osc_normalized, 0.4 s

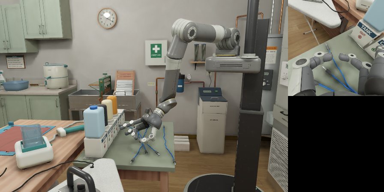R 444 486 811, 37 70 -61, 91 -39 12, 15, tips 0 -21 158, 30 120 161, 0 18 159, -30 121 160. Camera -16 1428 1276, 40 -89 -21, -92 -40 -2

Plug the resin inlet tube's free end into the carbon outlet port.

[-0.020, 0.089, -0.003, -0.121, 0.030, 0.391, 0.73, 0.000, 0.000, 0.000, 0.000, 0.008, -0.007, 0.000, -0.007, 0.003, 0.000, 0.000, 0.000]
